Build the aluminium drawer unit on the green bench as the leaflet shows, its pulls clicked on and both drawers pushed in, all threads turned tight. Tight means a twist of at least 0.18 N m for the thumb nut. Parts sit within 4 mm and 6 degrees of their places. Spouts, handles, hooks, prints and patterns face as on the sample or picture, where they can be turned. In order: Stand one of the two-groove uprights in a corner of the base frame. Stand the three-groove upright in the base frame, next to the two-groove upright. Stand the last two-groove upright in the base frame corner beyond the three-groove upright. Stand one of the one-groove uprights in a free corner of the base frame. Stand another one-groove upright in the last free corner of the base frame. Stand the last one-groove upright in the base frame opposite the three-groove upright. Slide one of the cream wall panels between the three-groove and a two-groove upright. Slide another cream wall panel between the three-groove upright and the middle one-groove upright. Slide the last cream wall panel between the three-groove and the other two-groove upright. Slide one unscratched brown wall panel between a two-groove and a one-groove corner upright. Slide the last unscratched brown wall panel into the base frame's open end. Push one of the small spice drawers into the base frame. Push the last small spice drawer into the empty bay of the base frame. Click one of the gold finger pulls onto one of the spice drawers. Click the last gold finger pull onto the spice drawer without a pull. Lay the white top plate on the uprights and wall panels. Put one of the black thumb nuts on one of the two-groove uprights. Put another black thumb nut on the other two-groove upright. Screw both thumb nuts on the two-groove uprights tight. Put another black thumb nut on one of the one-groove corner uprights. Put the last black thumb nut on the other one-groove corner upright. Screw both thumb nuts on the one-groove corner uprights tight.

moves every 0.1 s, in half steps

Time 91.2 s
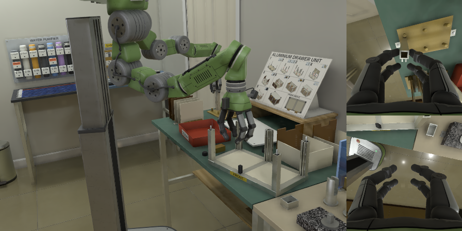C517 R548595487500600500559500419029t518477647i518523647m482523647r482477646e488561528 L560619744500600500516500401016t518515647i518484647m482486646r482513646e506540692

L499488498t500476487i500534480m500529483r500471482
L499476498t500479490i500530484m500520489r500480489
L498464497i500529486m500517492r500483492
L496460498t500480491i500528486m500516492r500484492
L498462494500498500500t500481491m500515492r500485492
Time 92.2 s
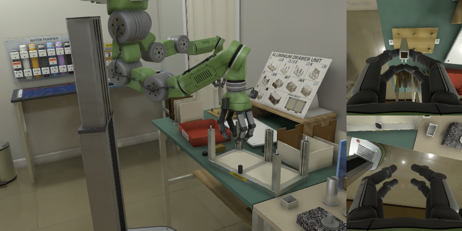C517 R548595487500600500559500419029t518477647i518523647m482523647r482477646e488561528 L566609733500600500541500409013t518514646i518485646m482494643r482505643e506540684

L545490378500420500500t500487494i500520491m500508496r500492496
L541492371500416500500t500487495i500519492m500507497r500493497
L533492369498414501500t500488495r500494497
L527492368497412499500i500518492m500507497
L520492368499412498500i500517493m500506497
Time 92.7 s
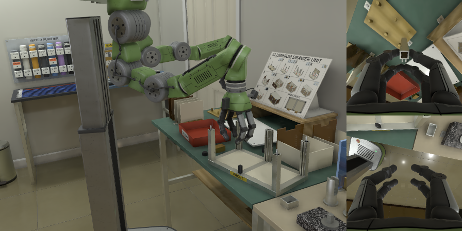C517 R548595487500600500559500419029t518477647i518523647m482523647r482477646e488561528 L575608704500600501589500454014t518514647i518485646m482494643r482505643e506547667

L511492367500410500500t500488495r500494497
L506490366498408501500
L499490366497408499500r500495498
L491490369497408499500
L483492371497408499500
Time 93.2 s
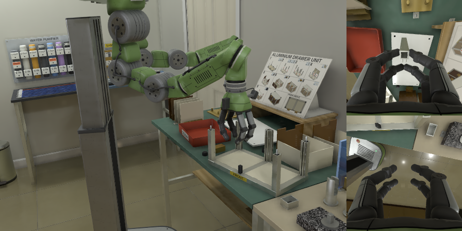C517 R548595487500600500559500419029t518477647i518523647m482523647r482477646e488561528 L577605666501600501592499540014t518514647i518485646m482494643r482506643e501555652

L475492374498408501500
L469494379498406501500
L461494382498406501500
L456494385498408501500
L449494389497408499500
